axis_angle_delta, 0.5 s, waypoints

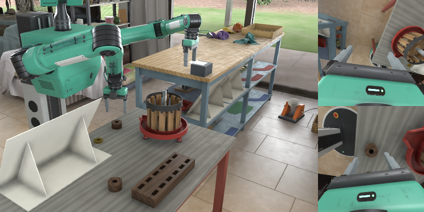R 298 55 95, 0 0 -100, 96 26 0, 80. L 559 378 304, 0 -1 -100, 0 -100 1, 110. Base. Camera 1111 -1149 768, -39 82 -41, 90 44 2

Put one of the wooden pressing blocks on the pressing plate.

right position: 0.1 -0.1 -7.0
left position: 0.0 0.0 0.0
base: 0.0 0.0 0.0
